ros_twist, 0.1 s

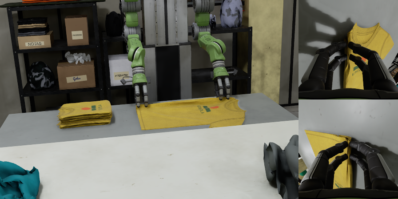R 350 -204 32, 49 0 -87, -87 0 -49, 1, tips 18 -6 147, 18 11 146, -18 10 146, -18 -7 147. L 351 197 33, 49 0 -87, 87 0 49, 0, tips 18 6 146, 18 -11 146, -18 -8 146, -18 8 146. Base. Camera 2211 -393 628, -95 11 -29, 13 99 -5

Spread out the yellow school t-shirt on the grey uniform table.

right_twist: {linear: {x: -0.006, y: 0.000, z: -0.005}, angular: {x: -0.01, y: -0.02, z: 0.00}}
right_gripper: {position: 0.000}
right_thumb: {thumb_x: 0.000, thumb_y: 0.000, thumb_z: 0.000}
right_index: {index_x: 0.000, index_y: 0.000, index_z: 0.000}
right_middle: {middle_x: 0.000, middle_y: 0.000, middle_z: 0.000}
right_ring: {ring_x: 0.000, ring_y: 0.000, ring_z: 0.000}
left_twist: {linear: {x: -0.010, y: 0.000, z: -0.008}, angular: {x: 0.00, y: -0.04, z: 0.00}}
left_gripper: {position: 0.000}
left_thumb: {thumb_x: 0.000, thumb_y: 0.000, thumb_z: 0.000}
left_index: {index_x: 0.000, index_y: 0.000, index_z: 0.000}
left_middle: {middle_x: 0.000, middle_y: 0.000, middle_z: 0.000}
left_ring: {ring_x: 0.000, ring_y: 0.000, ring_z: 0.000}
cmd_vel: {linear: {x: 0.000, y: 0.000}, angular: {z: 0.00}}
